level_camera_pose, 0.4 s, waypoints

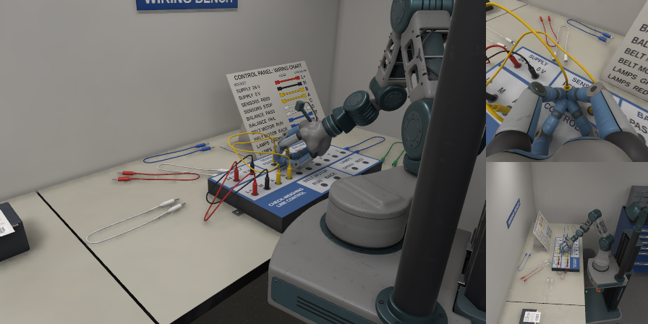R 110 426 993, -75 62 22, 61 53 59, 5, tips 0 -14 155, 14 0 155, 0 10 153, -9 0 153. Base. Camera 1317, 0 41 91, 100 0 0
R528606498425562522561553559005t500500500i500500500m500500500r500500500 B500500500

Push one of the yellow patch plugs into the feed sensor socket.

R528608498427565521563551558000t500518488i471500479m500475481r525500482
